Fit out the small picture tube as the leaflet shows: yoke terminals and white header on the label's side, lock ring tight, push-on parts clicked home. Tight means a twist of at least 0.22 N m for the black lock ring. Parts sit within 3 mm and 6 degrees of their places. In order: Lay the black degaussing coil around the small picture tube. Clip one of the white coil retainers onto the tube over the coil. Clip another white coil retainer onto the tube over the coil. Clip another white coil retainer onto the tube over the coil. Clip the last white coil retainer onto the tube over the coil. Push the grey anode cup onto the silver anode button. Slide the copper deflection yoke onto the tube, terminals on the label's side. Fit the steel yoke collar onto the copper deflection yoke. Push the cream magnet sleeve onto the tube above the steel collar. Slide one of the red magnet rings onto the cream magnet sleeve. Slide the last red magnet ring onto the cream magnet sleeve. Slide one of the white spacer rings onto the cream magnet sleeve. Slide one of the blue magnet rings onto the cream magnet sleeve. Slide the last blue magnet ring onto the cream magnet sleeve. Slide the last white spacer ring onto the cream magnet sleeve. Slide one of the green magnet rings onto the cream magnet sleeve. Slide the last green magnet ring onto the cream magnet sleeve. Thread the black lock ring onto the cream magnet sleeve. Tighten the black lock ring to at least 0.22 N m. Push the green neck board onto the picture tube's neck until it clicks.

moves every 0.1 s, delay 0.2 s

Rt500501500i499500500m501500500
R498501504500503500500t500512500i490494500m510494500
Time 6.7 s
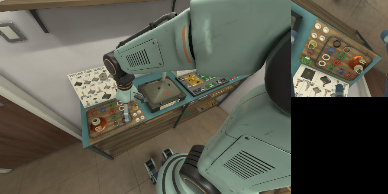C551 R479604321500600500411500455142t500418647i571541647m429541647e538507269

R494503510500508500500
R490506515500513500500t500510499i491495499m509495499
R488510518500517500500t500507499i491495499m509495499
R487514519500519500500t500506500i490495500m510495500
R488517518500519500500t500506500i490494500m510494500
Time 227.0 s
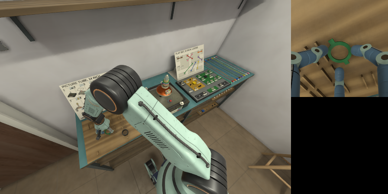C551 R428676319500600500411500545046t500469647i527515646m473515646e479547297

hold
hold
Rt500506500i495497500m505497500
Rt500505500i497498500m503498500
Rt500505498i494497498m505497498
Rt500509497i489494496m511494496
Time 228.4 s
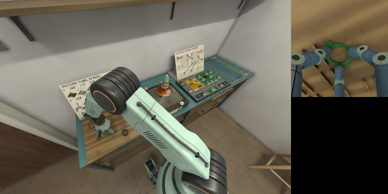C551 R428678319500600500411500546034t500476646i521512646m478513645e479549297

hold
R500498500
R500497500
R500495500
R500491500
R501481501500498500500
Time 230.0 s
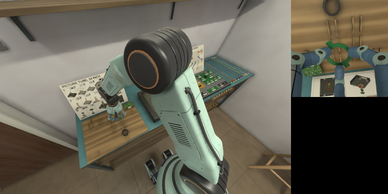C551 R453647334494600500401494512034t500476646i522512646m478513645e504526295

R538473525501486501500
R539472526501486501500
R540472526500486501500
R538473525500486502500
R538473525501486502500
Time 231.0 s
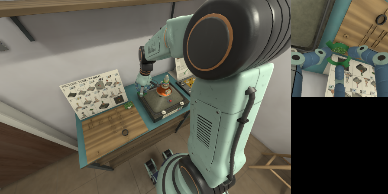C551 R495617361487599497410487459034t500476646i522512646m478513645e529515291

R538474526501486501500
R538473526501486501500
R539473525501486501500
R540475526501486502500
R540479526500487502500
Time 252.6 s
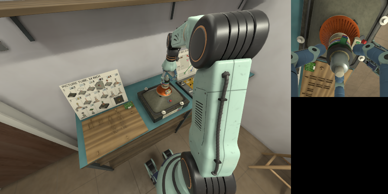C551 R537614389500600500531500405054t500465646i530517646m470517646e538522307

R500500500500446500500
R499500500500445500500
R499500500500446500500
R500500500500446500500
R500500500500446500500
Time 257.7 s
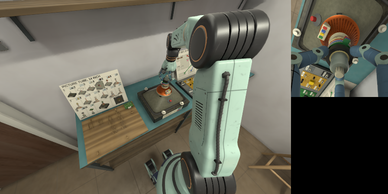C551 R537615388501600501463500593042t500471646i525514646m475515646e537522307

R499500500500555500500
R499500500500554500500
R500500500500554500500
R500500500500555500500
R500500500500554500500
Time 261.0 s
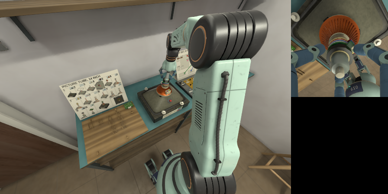C551 R537615388500600500580500440056t500464647i531518646m469518646e538522307

R499500500500446500500
R500500500500446500500
R500500500500446500500
R500500500500445500500
R500500499500447500500
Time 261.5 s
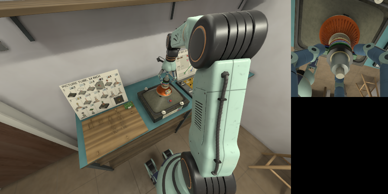C551 R537615388501600500593499536056t500464647i531518646m469518646e537522307

R500500499500446500500
R500500500500447500500
R500500500500446500500
R500500500500445500500
R500500500500445500500
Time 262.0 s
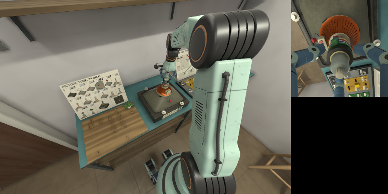C551 R537615388500600501519499598056t500464647i531518646m469518646e537522307

R500500500500445500500
R501500500500446499500
R501500500500447499500
R500500499500447500500
R500500500500446500500
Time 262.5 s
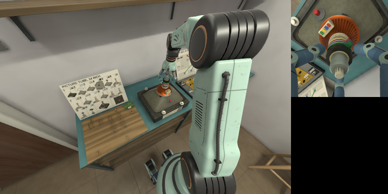C551 R537615388500600500425500567056t500464647i531518646m469518646e538522307

R500500500500446500500
R500500500500446500500
R501500500500446500500
R501500501500445500500
R500500501500445500500
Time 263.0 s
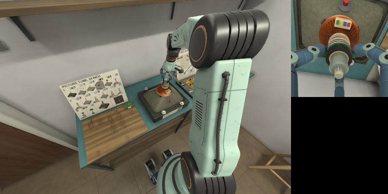C551 R537615388500600500404500474056t500464647i531518646m469518646e538522307

R500500500501446500500
R500500500501459500500
R500500500500480500500
hold
hold
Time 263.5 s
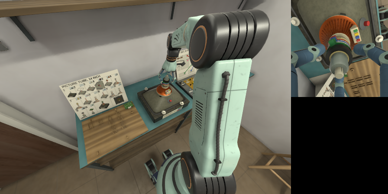C551 R537615388500600500466500406056t500464647i531518646m469518646e538522307

hold
Rt500512500i490494500m510494500
hold
Rt500512500i490494500m510494500
Rt500502499i499499499m502499499
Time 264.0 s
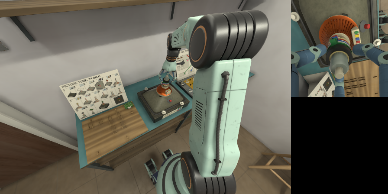C551 R537615388500600500470500404046t500470647i527516647m473516647e538522307

Rt500506497i493496496m508496496
Rt500510495i488493494m513492494
R500500500500512500500t500511495i487492494m514492494
R500499500500534500500
R500499499500549500500i488493495
R500499499500554500500m512492495
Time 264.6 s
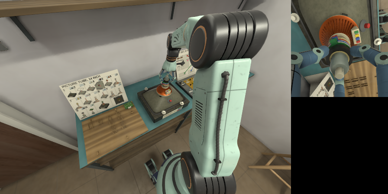C551 R537615388500600500464500407041t500472646i525514646m475515646e538522307

R500499499500554500500
R500499499500554500500
R500499499500554500500
R499499499499555500500
R499499499499554500500
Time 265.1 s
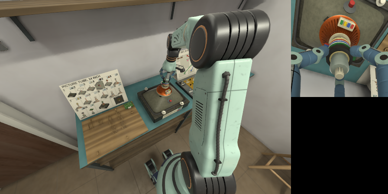C551 R537615388500600501403500476041t500472646i525514646m475515646e538522307

R500499500500554500500
R500499500500554500500
R499499499500554500500
R499499500500554500500m512491494
R499499500500555500500
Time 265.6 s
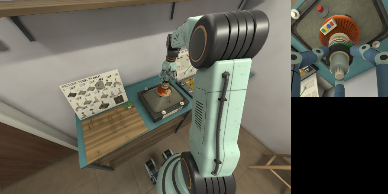C551 R537615388500600500429500571041t500472646i525514646m475515646e538522307

R500499500500554500500
R500499500500554501500
R500499500500554501500
R500499500500554500500
R499499500500553500500
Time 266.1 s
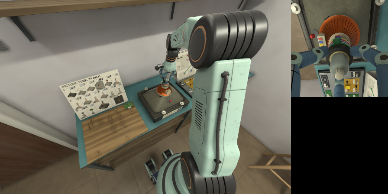C551 R537615388500600500523500597041t500472646i524514646m475515646e537522307

R499499500500554500500
R500499500500554500500
R500499500500553500500
R500499500500553500500
R500499500500554500500
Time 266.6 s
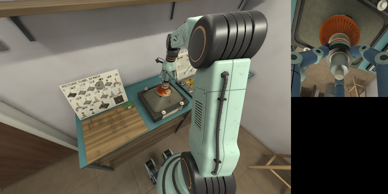C551 R537615388500600500595500531041t500472646i524514646m474515646e537522307

R500499500500555500500
R500499500500554500500
R500499500500553500500
R500499500500554500500
R500499500500542500500t500510497i487494495m512490495
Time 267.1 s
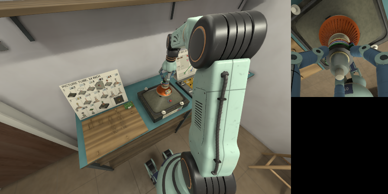C551 R537615389500600500577500436041t500472646i525514646m475515646e537522307

R500499500500520500500
R500499500500505500500
hold
hold
hold
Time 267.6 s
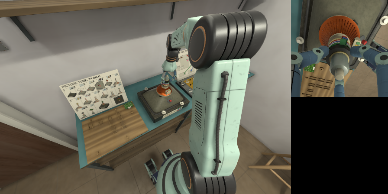C551 R537615389500600500529500404041t500472646i524515646m474514646e538522307

hold
hold
R500498500
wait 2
Rt500508497i491494496m509493496
Rt500503499i497498499m503498499
Rt500499500i501501500m499501500
Rt500497500i503502500m497501500
Rt500495500i504502500m496502500
Rt500494500i505502500m495503500
Rm498502500
hold
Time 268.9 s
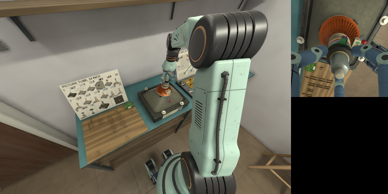C551 R537615389500600500529500404048t500468646i527516646m471516646e538522307

R500501500500496500500
R499501500500478500500
R499500500500459500500
R500500500500449500500
R500500500500448500500
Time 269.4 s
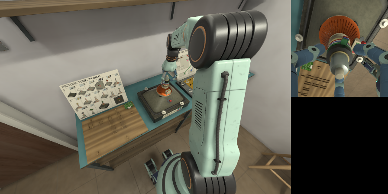C551 R537615389500600500541500409056t500464647i531518646m469518646e538522307

R500500500500448500500
R499500500500447500500
R499500500500446500500
R500500500500448500500
R500500500500447500500
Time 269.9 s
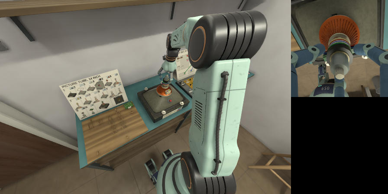C551 R537615389501600500599499483056t500464647i531518646m469518646e537522307

R500500499500448500500
R500500499500448500500
R500500500500447500500
R500500500500447500500
R500500500500448500500
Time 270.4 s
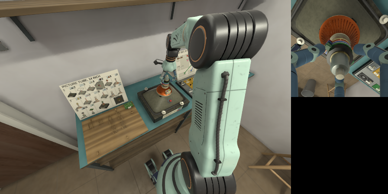C551 R537615388501600500569499572056t500464647i531518646m469518646e537522307

R500499499500448500500
R500500499500449500500
R500500500500449500500
R501500500500447500500
R501500500500447499500
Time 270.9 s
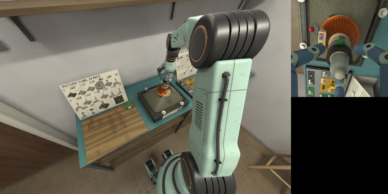C551 R537615388500600501487499599056t500464647i531518646m469518646e537522307

R500500500500447499500
R500500500500447500500
R500500500500447500500
R501500500500448500500
R500500500500452500500
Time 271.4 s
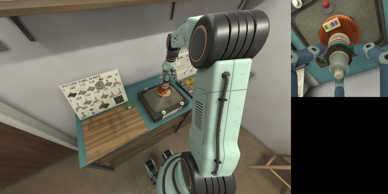C551 R537615388500600500406500535056t500464647i531518646m469518646e538522307

R500500500500469500500
hold
hold
hold
hold
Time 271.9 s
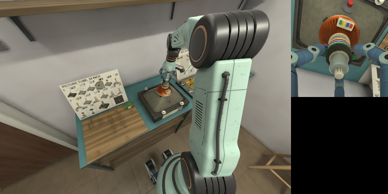C551 R537615388500600500405500470056t500464647i531518646m469518646e538522307

hold
R500501500
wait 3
Rt500512500i490494500m510494500
hold
Rt500512500i490494500m510494500
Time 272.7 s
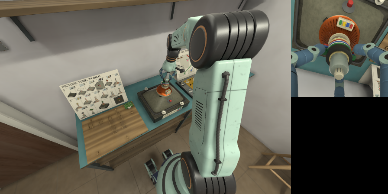C551 R537615388500600500405500470055t500464647i531518646m469518646e538522307

Rt500502498i498499498m503498498
Rt500507496i492495495m510494495
Rt500513494i485491492m517490491
R500500500500511500500t500513495i486492494m516491493
R500499500500532500500t500514495i485491494m517490493
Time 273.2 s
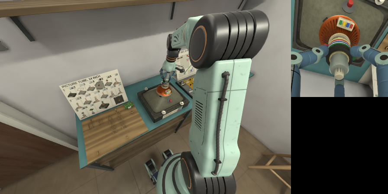C551 R537615388500600500405500470042t500471646i524514646m474515646e538522307

R500499499500548500500
R500499499500553500500t500513495m516489493
R500499500500554500500i484492493
R499499500500554500500
R499499500500553500500
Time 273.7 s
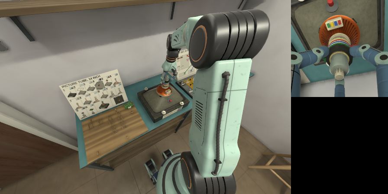C551 R537615388500600501405500530041t500472646i524514646m475515646e538522307

R500499500500553500500
R500499500500553501500
R500499500500553501500
R500499500500553500500
R499499500500554500500
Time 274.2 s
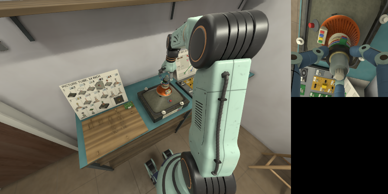C551 R537615388500600500483500599041t500472646i524514646m475515646e538522307

R499499500500553500500
R500499500500554501500i484493493m515487492
R500499500500541501500
R499499500500520500500
R499499500500506500500i481496493m512484493
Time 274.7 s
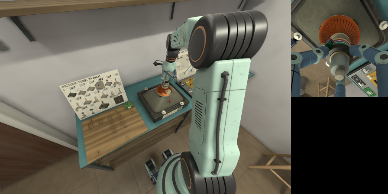C551 R537616388500600500572500569041t500472646i526512646m477516646e537522307

hold
Ri480498493m511482493
Rt500507498i490498497m507492497
Rt500501500i500499500m501500500
Rt500498500i502501500m498501500
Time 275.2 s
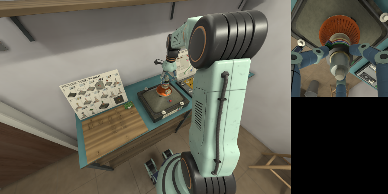C551 R537616388500600500579500562041t500472646i526512646m477517646e537522307

Rt500496500i503502500m496501500
Rt500489500i508506500m490503500
Rt500480500i516512500m480508500
Ri513511500m484506500
Rt500490500
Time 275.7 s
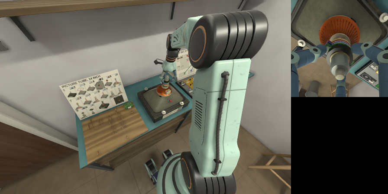C551 R537615388500600500579500561056t500464647i532515646m470521646e538522307

Rm497500500
hold
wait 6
R500492500
R500478500
R498467500500497500500
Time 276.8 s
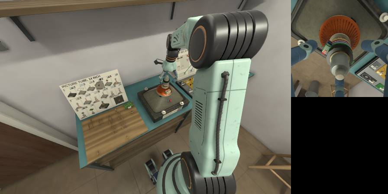C551 R537615388500600500579500561083t500450647i543524646m457525646e538522307

R495464499500490500500
R488470498500486500500
R480478497500485500500
R472488496500484500500
R465496494500482500500
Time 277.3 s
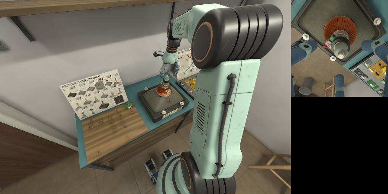C551 R534600388500600501571500571083t500450647i543524646m457525646e537519303

R462504493499482500500
R462509493499482500500
R463512494500482500500
R463514494500482500500
R464516493500482501500
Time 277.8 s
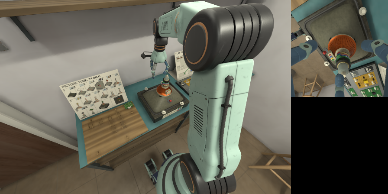C551 R516599385501600500544500590083t500450647i543524646m457525646e532519301

R464519493500481501500
R466520494500481501500
R466521494500482501500
R468522494500482500500
R470524495500482500500
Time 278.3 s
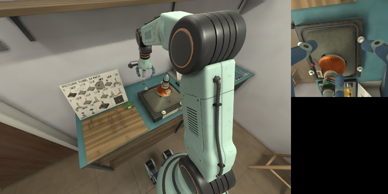C551 R496608382500600500510500599083t500450647i543524646m457525646e525522303

R471526495500482501500
R471528495500481501500
R472530495500481500500
R474530495500482500500
R477531495500482501500
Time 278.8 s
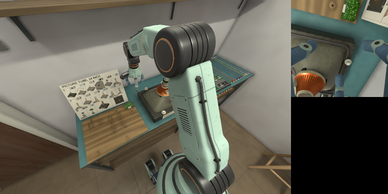C551 R480622379500600500476500597083t500450647i543524646m457525646e517527308

R478533496500481501500
R480534496500482501500
R483535497500482500500
R486537497501481500500
R488537498501482501500
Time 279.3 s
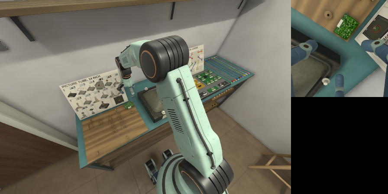C551 R467639377500600499444501583083t500450647i543524646m457525646e509536313

R490537498500482501500
R494535499500483500500
R497530499500487500500
R499522499500492501500
R500512500
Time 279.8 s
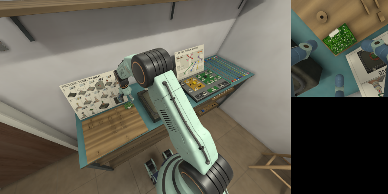C551 R461659376501600500419501559083t500450647i543524646m457525646e502546318

R501505500501499500500
hold
R500500500500500500500
hold
hold
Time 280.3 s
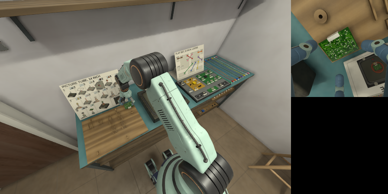C551 R461666376500600500415500553083t500450647i543524646m457525646e500549320

R500512499
R499524499
R499525499
R500519499
R500510500
hold
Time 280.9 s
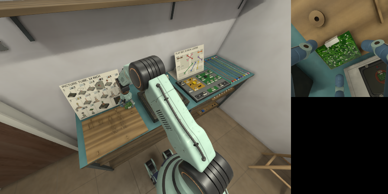C551 R461673375500600500415500553083t500450647i543524646m457525646e499554322

R500500500
hold
Rt500506500i495497500m505497500
Rt500512500i489494500m510494500
Rt500512500m510494500
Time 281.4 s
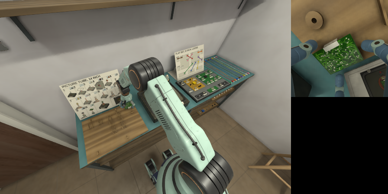C551 R461676375500600500415500553083t500450647i543524646m457525646e498555323

Rt500512500i490494500m510494500
Rt500501500i498499500m502499500
Rt500503499i495497499m505497499
hold
Rt500507498i492496498m508495498
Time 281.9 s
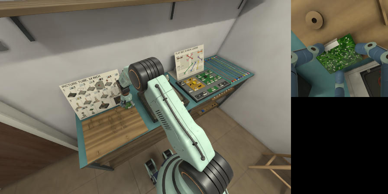C551 R461675375500600500415500553060t500463647i533519646m467520647e498555323

Ri493496499m508495498
Rt500506499i492496498m509495498
Rt500507499i490495498m510494498
Rt500508498i489494497m511494497
Rt500509498i488494497m512493497
Ri487493497m513492496
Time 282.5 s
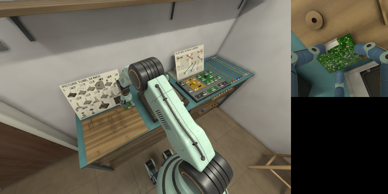C551 R461675375500600500415500553056t500465646i531518646m468518646e498555323

Rt500510497i486492496m514492495
hold
R500501500
R500500500
R500499500
R500497500
R500495500
R500491500
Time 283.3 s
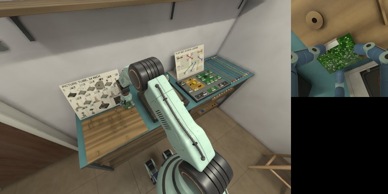C551 R461675375500600500415500553056t500465646i532517646m469519646e498555323

R501481500
R501469500
R504458501
R508451502
R514449503
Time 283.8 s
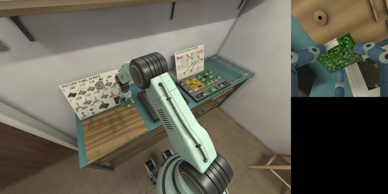C551 R461664375500600500415500553056t500465646i532517646m469519646e500550320

R520451504
R524454505
R529454506
R532458506
R536461506
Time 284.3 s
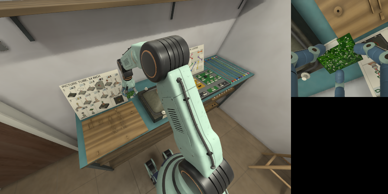C551 R471638377500600500415500553056t500465646i532517646m469519646e510535313

R538464507
R540465508
R542468508
R544470508
R545472508500501499500
